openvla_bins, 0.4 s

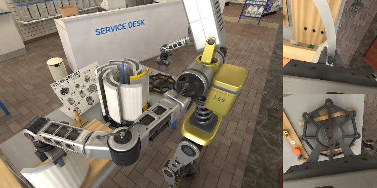R 193 -210 1461, 1 77 63, 81 37 -46, 60. L -326 270 642, 1 77 63, 81 37 -46, 19. Base. Camera 887, 0 -77 -63

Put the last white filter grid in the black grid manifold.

128 128 128 128 128 128 139 130 108 114 128 129 128 0 128 128 128
